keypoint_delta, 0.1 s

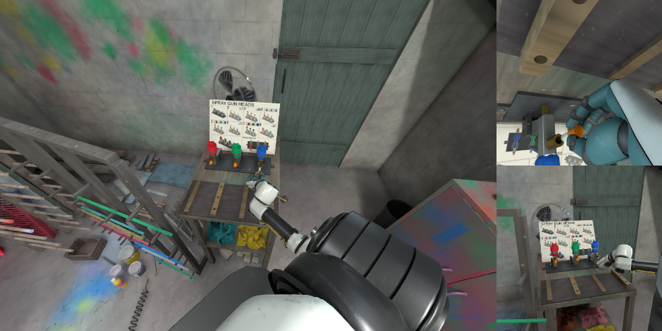R 58 648 579, 13 4 99, -50 87 3, 4, tips 15 38 124, 25 56 125, 4 59 125, -10 43 56, -22 42 51. Base. Head -40 45. Camera 1538, 0 71 70, 100 0 0

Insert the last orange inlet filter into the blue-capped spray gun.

R501507508496493500501485501t504527488i496486493m501486492r500500500l500500500 B500500500
